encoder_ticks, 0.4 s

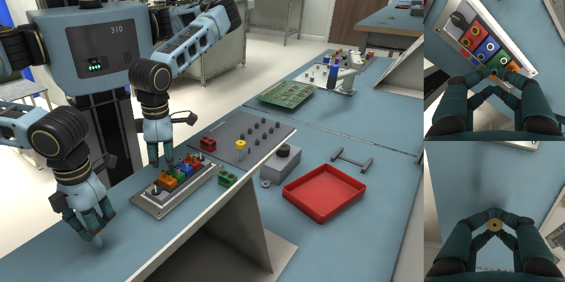R joints 88 45 -93 86 -91 85 -164, 533 -228 59, 0 0 -100, 90 43 0, 0, tips 19 -3 130, 19 4 130, -19 4 130, -19 -2 129. L joints 104 8 -109 86 -74 75 43, 453 -26 81, 0 1 -100, 87 -50 -1, 6, tips 18 11 130, 19 -12 130, -19 -7 129, -19 5 128. Torso joints 680. Base. Camera 997 -270 508, -68 50 -53, 60 80 -2
3047,2555,984,3030,1009,3012,183,0,19,-3,130,19,4,130,-19,4,130,-19,-2,129,3236,2139,802,3024,1205,2898,2541,6,18,11,130,19,-12,130,-19,-7,129,-19,5,128,680,0,0,2048

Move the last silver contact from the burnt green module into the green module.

3047,2555,984,3029,1009,3012,183,0,19,2,128,19,-5,126,-19,-2,127,-19,4,127,3234,2138,801,3024,1202,2895,2541,0,18,1,126,19,4,123,-19,3,124,-19,-5,123,680,0,0,2048
